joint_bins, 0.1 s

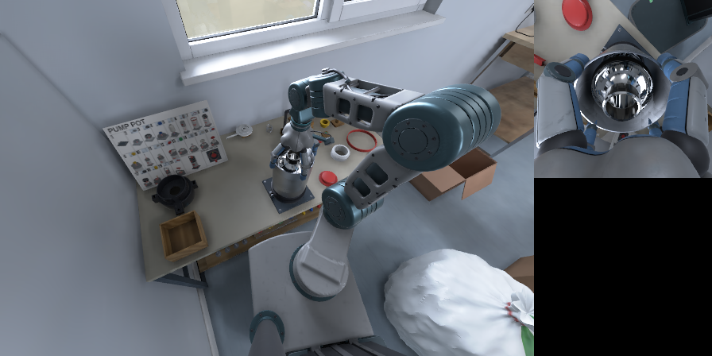R joints 36 -57 -13 131 0 62 -80, 425 -6 238, 0 0 -100, -19 98 0, 144, tips 0 -81 158, 82 0 159, 0 82 159, -82 0 158. Torso joints 586. Base. Camera 9 153 784, 53 -8 -84, -14 -99 0

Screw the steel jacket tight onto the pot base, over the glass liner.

128 128 128 128 128 128 128 206 128 128 128 128 128 128 128 128 128 128 128 128 128 128 128 128
